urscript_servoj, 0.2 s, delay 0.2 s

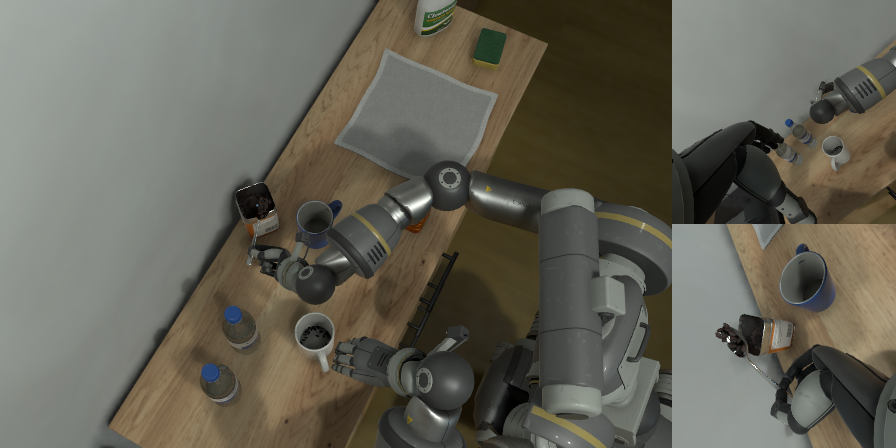R joints 123 -4 -97 67 -138 81 54, 838 103 144, 98 15 -13, -4 -49 -87, 0, tips 15 32 91, 17 42 91, 6 38 53, -9 36 47, -18 35 43. L joints 145 63 -51 124 100 -115 61, 502 241 390, 0 0 -100, -100 0 0, 81, tips 13 10 103, 18 -89 104, 3 -90 105, -11 -90 102, -24 -88 86. Torso joints 126. Camera 453 461 1470, 18 -34 -92, -88 -47 0
servoj([2.1509, -0.0644, -1.6976, 1.1699, -2.4056, 1.4097, 0.9341]) # right
rq_move(255) # right
set_thumb([0.015, 0.032, 0.091]) # right
set_index([0.017, 0.042, 0.091]) # right
set_middle([0.006, 0.038, 0.053]) # right
set_ring([-0.009, 0.036, 0.047]) # right
set_little([-0.018, 0.035, 0.043]) # right
servoj([2.5369, 1.0930, -0.8948, 2.1582, 1.7393, -2.0128, 1.0653]) # left
rq_move(0) # left
set_thumb([0.013, 0.010, 0.103]) # left
set_index([0.018, -0.089, 0.104]) # left
set_middle([0.003, -0.090, 0.105]) # left
set_ring([-0.011, -0.090, 0.102]) # left
set_little([-0.024, -0.088, 0.086]) # left
set_torso([0.126])

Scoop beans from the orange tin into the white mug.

servoj([2.1621, -0.0093, -1.6882, 1.4563, -2.4269, 1.4537, 0.9905]) # right
set_thumb([0.016, 0.043, 0.085]) # right
set_index([0.018, 0.031, 0.083]) # right
set_little([-0.018, 0.034, 0.043]) # right
servoj([2.5379, 1.0920, -0.8948, 2.1581, 1.7393, -2.0136, 1.0661]) # left
